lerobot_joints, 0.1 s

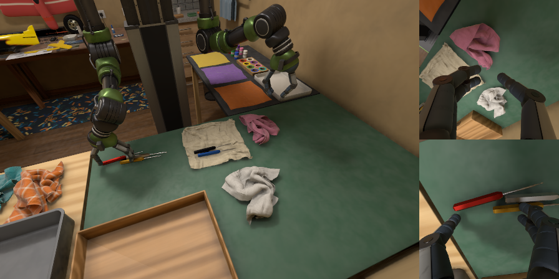R joints -2 -7 92 -39 -92 -80, 402 -281 32, -1 0 -100, 13 99 0, 103, tips 0 -61 146, 12 59 147, -12 59 147. L joints 17 -2 120 -15 -80 -159, 465 364 222, 0 0 -100, 77 64 0, 28, tips 0 23 145, 12 -22 146, -12 -22 147. Torso joints 737. Base. Camera 985 -63 600, -69 21 -70, 32 95 -4
{"right_j1.pos": -1.5, "right_j2.pos": -6.7, "right_j3.pos": 91.9, "right_j4.pos": -39.2, "right_j5.pos": -92.2, "right_j6.pos": -80.2, "right_grip.pos": 82, "right_thumb_x.pos": 0.0, "right_thumb_y.pos": -60.6, "right_thumb_z.pos": 145.6, "right_index_x.pos": 11.5, "right_index_y.pos": 59.5, "right_index_z.pos": 146.6, "right_middle_x.pos": -11.5, "right_middle_y.pos": 59.2, "right_middle_z.pos": 146.7, "left_j1.pos": 16.7, "left_j2.pos": -2.3, "left_j3.pos": 119.6, "left_j4.pos": -14.6, "left_j5.pos": -79.9, "left_j6.pos": -159.2, "left_grip.pos": 22, "left_thumb_x.pos": 0.0, "left_thumb_y.pos": 23.2, "left_thumb_z.pos": 145.3, "left_index_x.pos": 11.5, "left_index_y.pos": -22.3, "left_index_z.pos": 146.4, "left_middle_x.pos": -11.5, "left_middle_y.pos": -21.8, "left_middle_z.pos": 146.5, "t1.pos": 737.4, "forward.pos": 0.0, "left.pos": 0.0, "turn_left.pos": 0.0}

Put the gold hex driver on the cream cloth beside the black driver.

{"right_j1.pos": -1.5, "right_j2.pos": -6.4, "right_j3.pos": 90.6, "right_j4.pos": -39.4, "right_j5.pos": -91.4, "right_j6.pos": -79.7, "right_grip.pos": 82, "right_thumb_x.pos": 0.0, "right_thumb_y.pos": -61.1, "right_thumb_z.pos": 145.5, "right_index_x.pos": 11.5, "right_index_y.pos": 59.4, "right_index_z.pos": 146.6, "right_middle_x.pos": -11.5, "right_middle_y.pos": 59.1, "right_middle_z.pos": 146.6, "left_j1.pos": 16.7, "left_j2.pos": -2.3, "left_j3.pos": 119.6, "left_j4.pos": -14.7, "left_j5.pos": -79.9, "left_j6.pos": -159.2, "left_grip.pos": 23, "left_thumb_x.pos": 0.0, "left_thumb_y.pos": 23.2, "left_thumb_z.pos": 145.3, "left_index_x.pos": 11.5, "left_index_y.pos": -22.9, "left_index_z.pos": 146.5, "left_middle_x.pos": -11.5, "left_middle_y.pos": -21.7, "left_middle_z.pos": 146.6, "t1.pos": 737.4, "forward.pos": 0.1, "left.pos": 0.3, "turn_left.pos": 0.0}
